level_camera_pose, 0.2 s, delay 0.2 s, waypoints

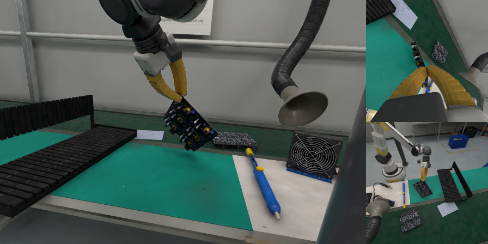R -5 73 523, 38 73 57, 54 -68 50, 0. Camera 282, 2 26 96, 100 -6 0
R499518381538573557554432550000

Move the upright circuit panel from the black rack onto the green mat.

R509523383560562551549421538000
